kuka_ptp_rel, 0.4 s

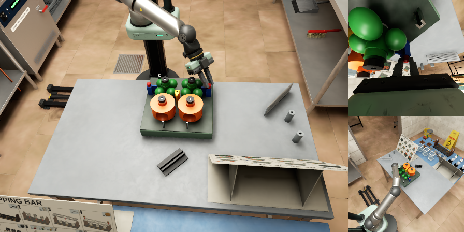R joints 1 56 60 78 -65 37 26, 658 420 136, 43 44 -79, -71 71 0, 17. Torso joints 499. Base. Camera 1367 397 912, -56 -12 -82, -10 99 -7

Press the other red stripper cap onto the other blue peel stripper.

PTP_REL {A1 0.05, A2 0.00, A3 -0.11, A4 0.17, A5 -0.16, A6 -0.40, A7 0.25}
GRIP(35.9)
